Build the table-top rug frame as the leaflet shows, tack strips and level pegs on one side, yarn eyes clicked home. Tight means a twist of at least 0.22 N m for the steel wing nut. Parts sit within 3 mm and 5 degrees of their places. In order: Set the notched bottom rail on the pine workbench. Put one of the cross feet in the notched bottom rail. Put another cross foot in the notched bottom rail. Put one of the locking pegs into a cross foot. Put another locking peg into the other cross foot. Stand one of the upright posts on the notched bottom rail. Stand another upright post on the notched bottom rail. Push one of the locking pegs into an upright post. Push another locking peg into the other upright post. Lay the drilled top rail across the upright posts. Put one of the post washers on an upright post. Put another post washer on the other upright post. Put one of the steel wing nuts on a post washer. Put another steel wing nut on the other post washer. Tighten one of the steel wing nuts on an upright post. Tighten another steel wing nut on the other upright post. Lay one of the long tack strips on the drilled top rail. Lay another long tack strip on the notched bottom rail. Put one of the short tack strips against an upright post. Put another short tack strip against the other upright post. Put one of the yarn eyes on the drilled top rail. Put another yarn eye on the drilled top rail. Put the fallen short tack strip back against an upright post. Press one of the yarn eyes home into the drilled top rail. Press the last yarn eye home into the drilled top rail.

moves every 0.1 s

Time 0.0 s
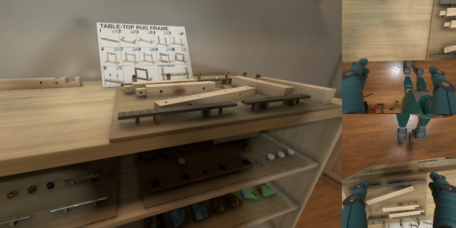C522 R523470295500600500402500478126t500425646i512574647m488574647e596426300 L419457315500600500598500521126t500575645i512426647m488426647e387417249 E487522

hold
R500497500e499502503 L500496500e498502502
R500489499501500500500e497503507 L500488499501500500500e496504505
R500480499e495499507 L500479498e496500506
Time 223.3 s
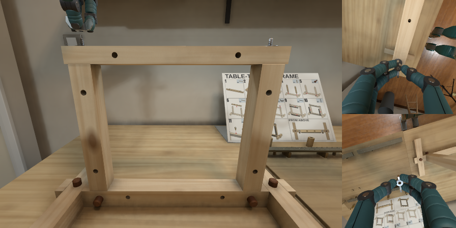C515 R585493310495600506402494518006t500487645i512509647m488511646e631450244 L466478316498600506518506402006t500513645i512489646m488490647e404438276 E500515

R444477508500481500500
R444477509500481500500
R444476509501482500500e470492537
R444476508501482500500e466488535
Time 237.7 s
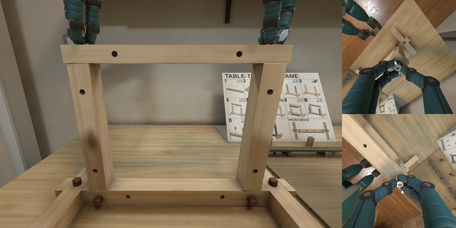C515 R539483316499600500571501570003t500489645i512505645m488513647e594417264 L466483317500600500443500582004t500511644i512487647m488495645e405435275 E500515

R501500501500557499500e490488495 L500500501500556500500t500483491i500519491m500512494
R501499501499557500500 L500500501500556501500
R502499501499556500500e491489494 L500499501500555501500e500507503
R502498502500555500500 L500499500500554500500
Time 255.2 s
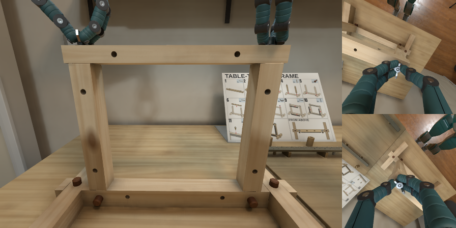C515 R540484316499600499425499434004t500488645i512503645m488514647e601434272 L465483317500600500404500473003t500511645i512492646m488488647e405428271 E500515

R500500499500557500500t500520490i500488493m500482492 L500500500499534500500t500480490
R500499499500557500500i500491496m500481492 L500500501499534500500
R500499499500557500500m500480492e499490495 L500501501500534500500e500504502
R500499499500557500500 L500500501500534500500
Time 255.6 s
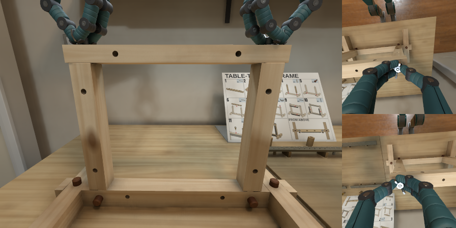C515 R540484315498600499401499512002t500489644i512501644m488514647e601430270 L465483317500600500403500523003t500511645i512492646m488488647e405430272 E500515

R500499499500557500500e497489495 L500500500500534500500
R499499500500557500500 L501501501500534500500
R499499499500557500500 L500500501500534500500
R500500499500557500500e495489495 L500500501500534500500e500502501
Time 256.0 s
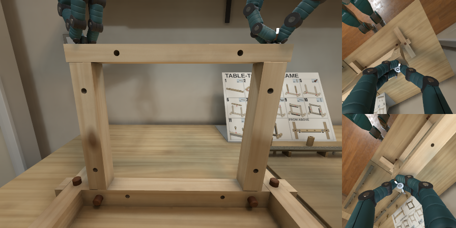C516 R540484315498600500444499583002t500489644i512501644m488514647e599426268 L466483317500600500427500568003t500511645i512492646m488488647e405432274 E500515

R500500500499557500500 L501501500500533500500
R500499500499557500500 L501501500500533500500
R500500501499557499500e493489497 L500501501500534501500
R500500501499557500500 L500500501500534501500
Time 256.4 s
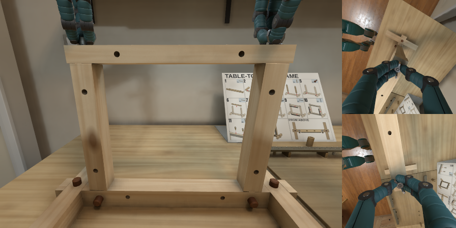C515 R539484315499600500525500597002t500489644i512501644m488514647e597422266 L466483318500600500469500595003t500511645i512492646m488488647e405434274 E500515

R500500501500557500500e493489495 L500500500500534500500
R500499501500557500500 L501501500499534500500
R500499500499557500500e492489495 L501501500500534500500e501503502
R500499501499557500500 L501500500500534500500
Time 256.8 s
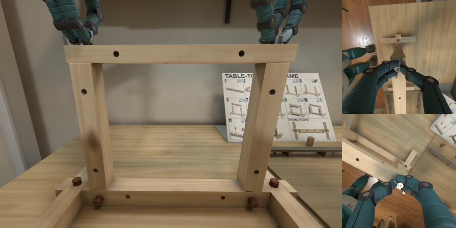C515 R539484315499600500584501554002t500489644i512501644m488514647e594417264 L466483318500600500513500599003t500511645i512492646m488488647e405437276 E500515

R500499501500557500500e490488495 L501500500500534500500
R500499502500557500500 L501501500500534500500
R501498501500555500500 L501500499500532500500
R501498501500544501500e493491495 L501501499500526500500
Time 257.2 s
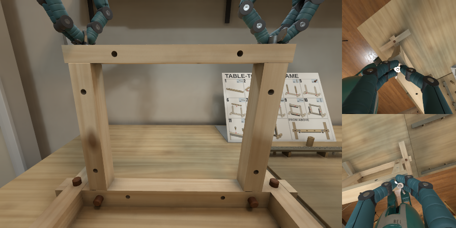C515 R540484316500600499596500473002t500489644i512501644m488514647e590413262 L466483318500600500559500581003t500511645i512492646m488488647e405439277 E500515

R500498501500531501500 L501501500500518500500
R500498500500525500500 L500500500500515500500e500499500
R499499499500523500500e482483491 L501500500500514500500
R500498500500520500500e472475485 L501500499500512500500
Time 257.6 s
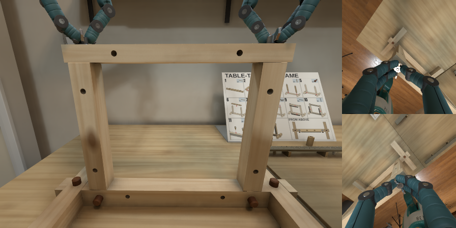C516 R540484316499600498577499436002t500489644i512501644m488514647e585408260 L466483318500600500577500563003t500511645i512492646m488488647e405439277 E500515

R499497500501511500500
Rt500517492i500491495m500480491 L500501500
hold
R500498501
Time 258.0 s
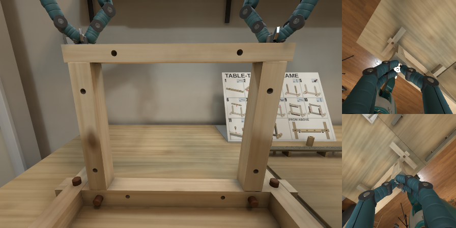C516 R540484316499600499570500429002t500489645i512501644m488514647e581404257 L466483317500600500581500559003t500510645i512492647m488488647e405439277 E500515

Rt500511495i500494497m500487495 L500500500t500487494i500511495m500512495
R499497500t500503499i500499499m500497499 L500499500t500497499i500503499m500503499
Rt500499500i500501500m500501500 Lt500501500i500499500m500499500
R500496499t500498500i500502500m500502500 L501498499t500502500i500498500m500498500
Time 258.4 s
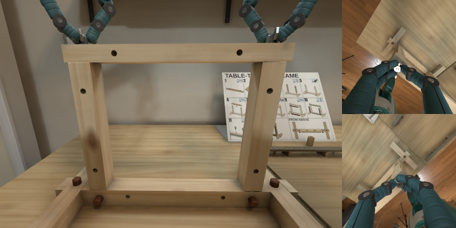C516 R540483316499600499570500429006t500487645i512503645m488516648e581404257 L467483318500600500581500559007t500512645i512490647m488486647e405439277 E500515

R500496499t500497499i500503499m500503499 L500496499t500503500i500497500m500497500
R500492500t500495499i500507500m500504499 L500491500t500505499i500494499m500496499
R500489500500493500500t500490500i500518501m500510499e506503501 L500488501500494500500t500511500i500485499m500490499
R500490501500472500500i500517502m500506500e521517511 L500489500500473500500i500488500m500492500
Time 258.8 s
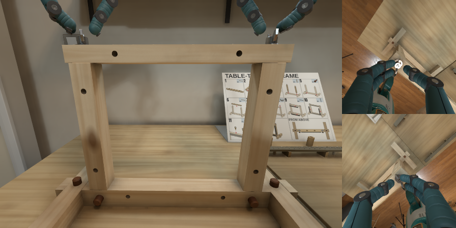C515 R539479316499600499577500436022t500480645i512514645m488523647e582404257 L467479318500600500575500566023t500520645i512481646m488479646e406438277 E500515

R500494502500454500500t500494501m500503500e524523515 L499492500500454500500m500495500
R500497502500446500500i500506501 L499495501500447500500t500503500
R498501500500444499500 L498500500500446500500e499493496
R497499499500443500500 L498499499501445500500
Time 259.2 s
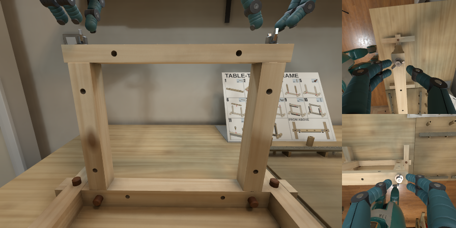C516 R539478317500600500600500501030t500476645i512522646m488524647e590412262 L466477318500600500516500599031t500524645i512476647m488476647e406434275 E500515

R498500497500444500500 L499499499500445500500
R499501497500444500500e508510505 L500500500500446500500e501490495
R500501498500444500500 L500500500500446500500
R500500498500443500500e508510504 L499500499500445500500
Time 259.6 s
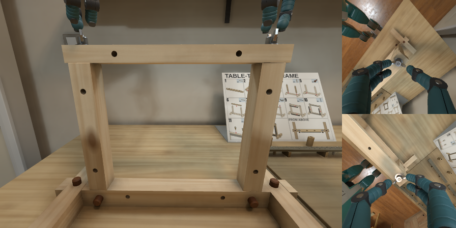C515 R539478316500600500557500582030t500476645i512523646m488524647e594417264 L466477317500600500431500572031t500525645i512476647m488476647e406430273 E500515

R500501498500443500500 L499500498500445500500
R500500498500443500500e506509505 L499499499500445500500
R501501498499444500500 L500501499500446500500
R501500499500444500500e505509504 L500500499500446500500e502489494
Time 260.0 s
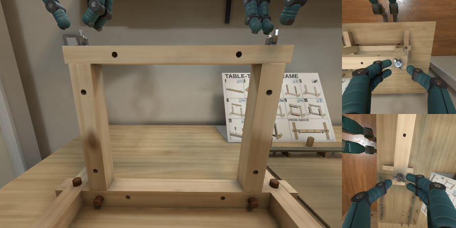C515 R539478315499600500475500597030t500476645i512523646m488524647e597422266 L466478317500600500400500499031t500525645i512476647m488476647e406427271 E500515

R502500499500443500500 L500499499500445500500
R502500499500443500500 L500499499500445500500
R502500499500444500500e504508503 L500499500500445500500e503489494
R502500500500444499500 L501500500500445500500
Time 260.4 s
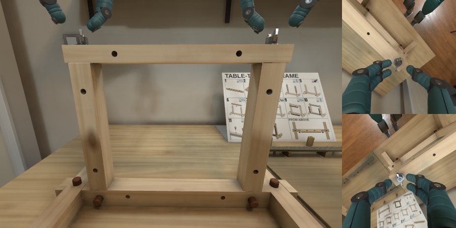C516 R540478314499600500411499545030t500476645i512523646m488524647e599426268 L466477317501600500433500426031t500525645i512476647m488476647e408422269 E500515

R502499500500443499500e500504503 L501499500500446500500
R502501501500443500500 L501500499500446500500
R501500502500443500500e502507503 L502499500501446500500e507489494
R501500502500444500500 L502501500500446500500
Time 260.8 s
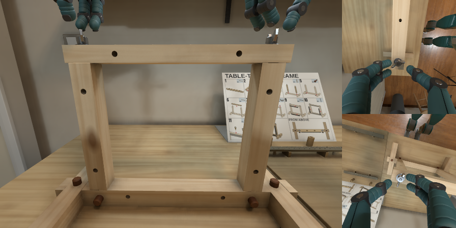C515 R541478315499600500407499463030t500476645i512523646m488524647e600429269 L466477317500600500508500400031t500525645i512476647m488476647e410418266 E500515

R501500502500444500500e500507504 L502500500500445500500e507490494
R501500502500443500500 L501500500500445500500
R500499502500443500500 L501500501500446500500e508488493
R500501502500443499500 L500502501500446500500
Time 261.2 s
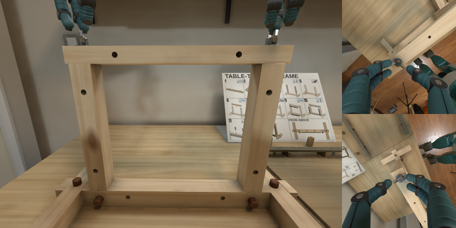C515 R541478316498600499457499410030t500476645i512523646m488524647e600433271 L467478317500600500572500430031t500525645i512476647m488476647e413414264 E500515

R499500502500443499500e498507505 L501500501500446500500
R498500502500443500500 L500500501500445500500e506494497
R498500502500443500500 L500500501500445500500
R499503502500443500500e499508505 L500504501500445500500
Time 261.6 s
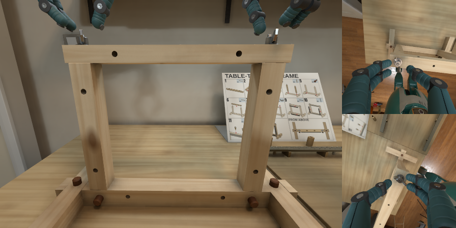C515 R540478317499600499549500413030t500476645i512523646m488524647e600437274 L467478317500600500599500515031t500525645i512476647m488476647e416410262 E500515

R499505501500450500500 L500505501500452500500
R499510500500472500500 L500510500500473500500
R499513500500491500500 L500513500
R499510501 L499510500500499500500
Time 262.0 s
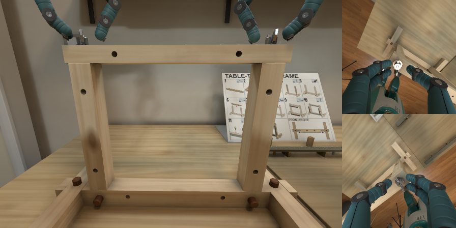C515 R540482317499600499577500436030t500476645i512523646m488524647e600440275 L467482317500600500588500548031t500525645i512476647m488476647e418409262 E500515

R500506500 L499506500
hold
hold
hold
R500499500t500505500i500496500m500495500 L500499501t500496500i500505500m500505500
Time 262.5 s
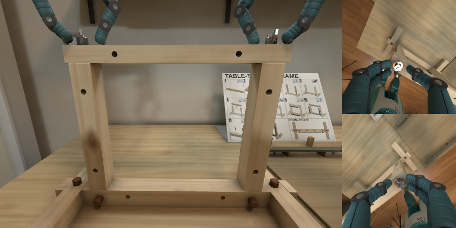C515 R540483317499600499577500436030t500476645i512523646m488524647e600440275 L467483317500600500588500548031t500525645i512476647m488476647e417410262 E500515

R500499499 L499498502
Rt500505500i500496500m500495500 L499498502t500496500i500505500m500505500
Rt500505500i500496500m500495500 L500499501500500501500t500496500i500505500m500505500
Rt500505500i500496500m500495500 L500500500t500496500i500505500m500505500
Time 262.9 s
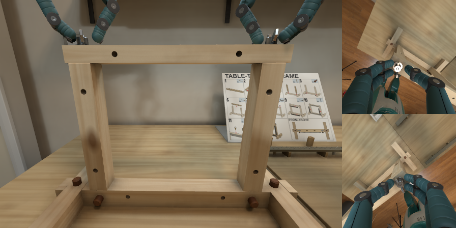C515 R540483317499600499577500436019t500482645i512518646m488518647e601440275 L466482318500600500588500548021t500520645i512482647m488482647e418410262 E500515

Rt500505500i500496500m500495500 Lt500496500i500505500m500505500
Rt500505500i500496500m500495500 Lt500496500i500505500m500505500
R500500500500502500500t500505500i500496500m500495500 L500500500500504500500t500496500i500505500m500505500
R501500500500515500500t500500499i500496501m500500499 L501500499500525500500t500496500i500506500m500500499
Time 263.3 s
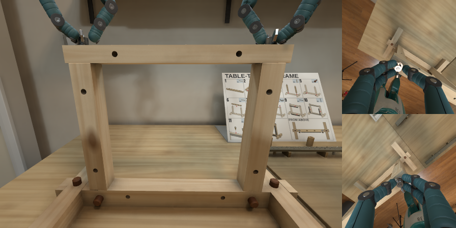C515 R540483317499600499576500435010t500487646i512514646m488515647e601440275 L466482318500600500589500546011t500515645i512488647m488487647e418410262 E500515

R502500500500530500500t500499499i500496500m500500499e501495497 L501501499500546500500t500496501i500506500m500499500e491509505
R501500500500537500500i500495500 L501502499500556500500t500499500i500502499m500502500
R501500499500538500500i500495500 L500502498500558500500t500488494i500512494m500512496e489512506
R501501499500538500500i500495500 L500503498499559500500t500476485i500522488m500521490
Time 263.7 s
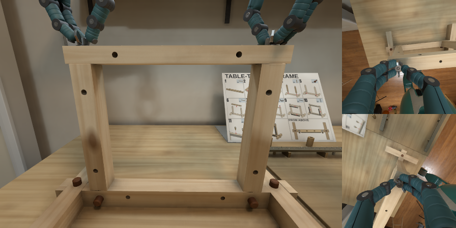C515 R541483316499600499542500409011t500485645i512509647m488517647e601439274 L467483317500600501598501482008t500513646i512488648m488488647e413414265 E500515

R501501499500538500500i500499500e501493496 L500502498499559500500t500469479i500528484m500526486e492512506
R501501499500538500500t500513495i500491496m500489496 L500502499500558500500t500471482m500523488
R500500499500539500500t500525487i500483490m500479491 L499503499500559500500t500476485i500525486m500522488e493511506
R500501499500539501500t500531480i500477486m500472486 L499503500500559500500
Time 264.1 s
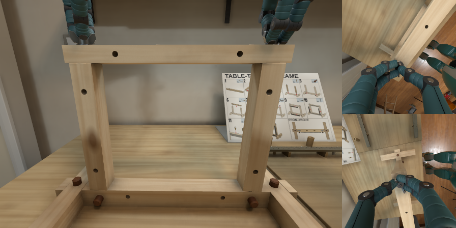C515 R541484316499600499486499401004t500489644i512503645m488515647e601436272 L467483317500600501549500413000t500506642i512491646m488493645e410419267 E500515

R500500499500538501500t500524486i500485491m500476489 L499503500500559500500
R500500499500538500500t500518490i500489494m500480491e500493496 L499503500500559501500e494510505
R500499499500538499500 L499503500500558500500
R500499499500538500500t500519490m500479491 L499503500500558500500
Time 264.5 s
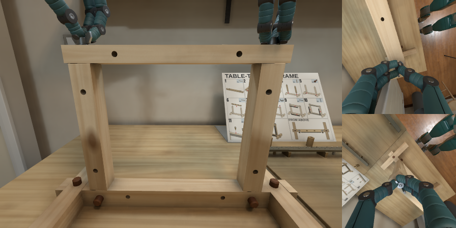C515 R541484315499600499429499429001t500490643i512502644m488515646e602434271 L466483316500600500454500411000t500506642i512491646m488493645e407424270 E500515

R499500499500538500500 L498503501500559500500e496509504
R499500499500538500500t500520489i500488493m500478490e498491496 L499503502500559500500
R499500499500538500500t500521488m500477490 L499503501500558500500
R499500500500539500500i500487493m500477489 L499503501500559500500
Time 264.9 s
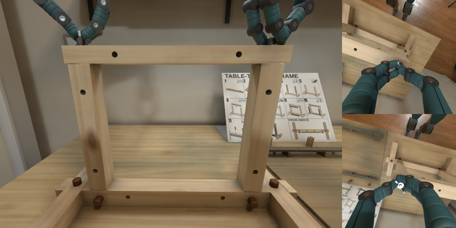C515 R541484315498600500402498479001t500490644i512502644m488515646e601431270 L466483317500600500402500479000t500506642i512491646m488493645e406428272 E500515

R499500500500538500500t500522488m500476489 L499503502499559500500e497511505
R499500500500538500500t500522487i500486492 L500503502499558500500
R500500499499538500500t500524485i500485491m500474487e497492497 L500503501499558500500
R499500500499538499500t500527483i500483490m500471485 L500503501499559499500
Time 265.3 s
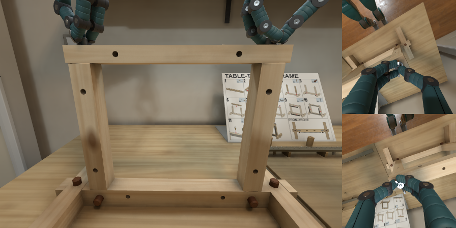C515 R540484314498600500406498535001t500490643i512502644m488515646e601428269 L466483318499600500421499562000t500506642i512491646m488493645e405432274 E500515

R499499500500539499500 L500502501499559499500e498508503
R499499501500539500500 L500502501499558500500
R500499501500538500500 L501502501499559500500
R500499501500538500500e496492497 L501502501499559500500e500508504
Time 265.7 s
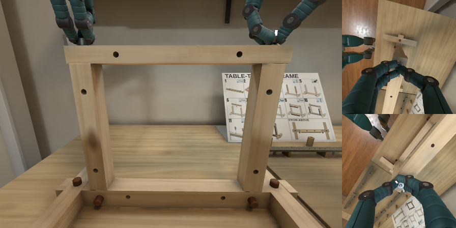C515 R539484314498600500435499576001t500491643i512501644m488515646e599426268 L466483318500600501486499599000t500507642i512491646m488493645e405437276 E500515

R500499501500539500500 L501501501499559500500
R500499500499539500500 L501501500499559501500
R501499500499536499500 L501500500499555501500e501508504
R501499500499523499500 L500500500499535500500
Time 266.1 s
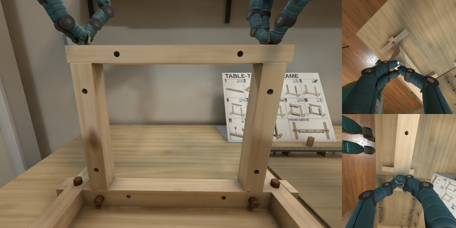C515 R539484315499600500492500600001t500491643i512501644m488515646e597423267 L466483318500600501574499567000t500507642i512491646m488493645e405440277 E500515

R501499500500509500500
hold
L500500500500500501500
hold
Lt500481488i500519490m500516492
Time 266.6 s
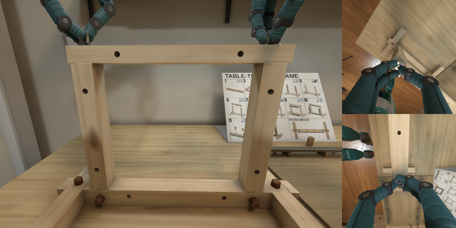C516 R539484315499600500500500600001t500491643i512501644m488515646e597423267 L466483318500600501581499559000t500507642i512491646m488494645e405440277 E500515

Lt500493497i500507498m500506498
L499498499t500501500i500499500m500499500
Lt500502500i500498500m500498500
L500497500t500503500i500497500m500496500
Rt500526484m500470484 L501493500t500504500i500495500m500495500
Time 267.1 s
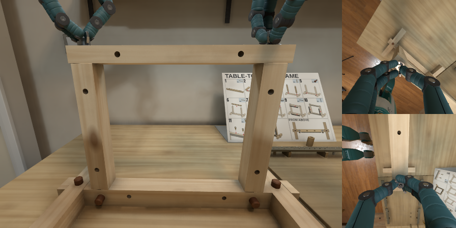C515 R539484315499600500500500600001t500491643i512501644m488515646e597423267 L466482318500600501581500559002t500509642i512489646m488492645e405440277 E500515

L501489500500496500500t500512502i500488500m500487501
L502489499500477500500t500512502i500489500m500488501
L503491498500457500500t500510502m500490501e503490497
L502496499500448500500e502489496
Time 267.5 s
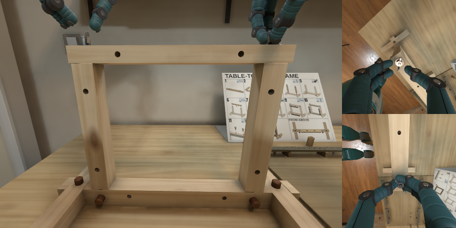C515 R539484315499600500499500600001t500490643i512501644m488515646e597423267 L467478318500600501565500576023t500520644i512479646m488481646e406437277 E500515

L501500500500446500500t500503501e501491496
L500501501500445500500i500499500
L499500501500445499500
L498501500500445500500e499492495
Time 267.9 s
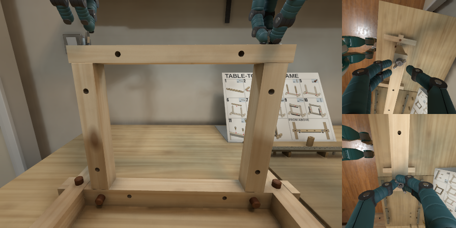C515 R539484315499600500499500600001t500490643i512501644m488515646e597423267 L467477318500600500479500598030t500524645i512477646m488477646e406434275 E500515

L498501500500445500500
L499500500500445500500
Ri500484491m500470483 L499500500500446500500e502491496
L499500499500445500500
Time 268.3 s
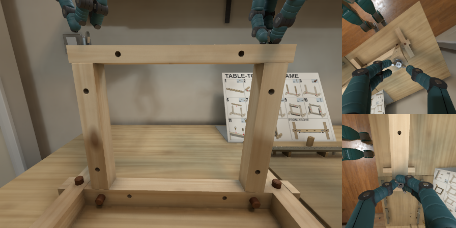C516 R539484315499600500499500600001t500490643i512501644m488515646e597423267 L466478318500600500414500551030t500524645i512477647m488477646e407430273 E500515

L499500498500445500500
L498504499500445500500e500492495
L498506499500449500500e500492495
L500510499500468500500e499498498
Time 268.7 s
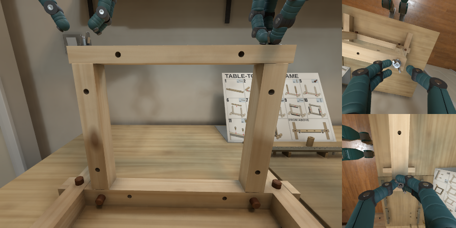C515 R539484315499600500499500600001t500490643i512501644m488515646e597423267 L466479318500600500402500482030t500524645i512477647m488477646e407427271 E500515

L500512500500489500500e498502500
L500510500
L500506500
L500503500
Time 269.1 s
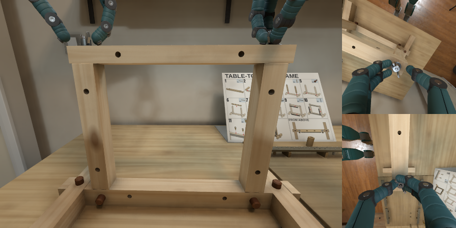C515 R539484315499600500499500600001t500490643i512501644m488515646e597423267 L466483317500600500407500464030t500524645i512477647m488477646e406428271 E500515

hold
hold
hold
L501499502t500496500i500505500m500504500
L502499504
